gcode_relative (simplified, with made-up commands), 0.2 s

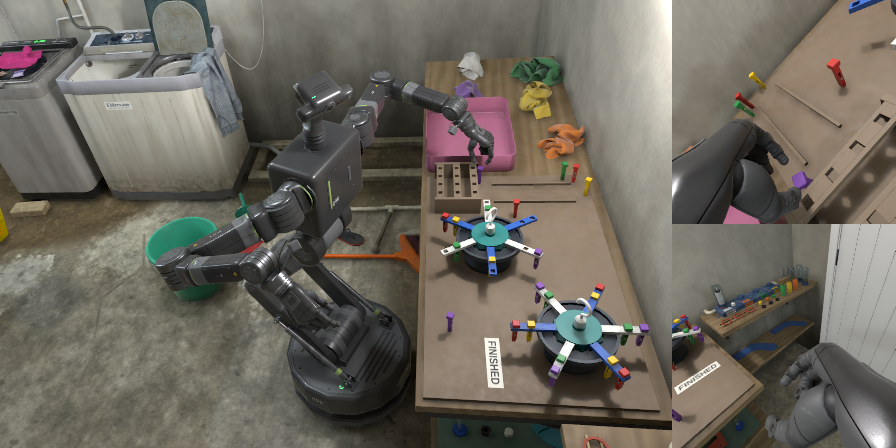R 301 -436 271, 44 48 -76, 75 -66 1, 23, tips 14 20 124, 15 74 125, 7 43 74, -10 41 66, -21 40 60. L 353 508 121, 0 0 -100, -99 -13 0, 17, tips 15 -25 124, 15 -70 125, 6 -44 74, -10 -40 66, -21 -39 59. Base. Camera 862 -1132 1352, -44 61 -66, 86 50 -12

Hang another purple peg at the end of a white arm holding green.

T1 G91 G1 X0.0 Y0.0 Z0.0 A0.0 B0.0 C0.0 S23.7
T2 G91 G1 X-0.2 Y1.3 Z-16.2 A0.5 B0.0 C-0.5 S16.9
